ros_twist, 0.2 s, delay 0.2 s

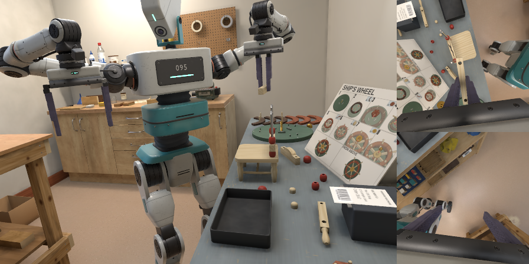R 284 -389 246, 0 0 -100, 0 -100 0, 128. L 370 219 285, 1 0 -100, -80 -59 -1, 17. Base. Camera 1086 -444 392, -86 45 -25, 48 87 -9

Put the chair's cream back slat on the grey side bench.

right_twist: {linear: {x: 0.000, y: 0.000, z: 0.000}, angular: {x: 0.00, y: 0.00, z: 0.00}}
right_gripper: {position: 0.128}
left_twist: {linear: {x: -0.062, y: 0.043, z: -0.244}, angular: {x: 0.00, y: -0.02, z: -0.31}}
left_gripper: {position: 0.000}
cmd_vel: {linear: {x: 0.000, y: 0.000}, angular: {z: 0.00}}
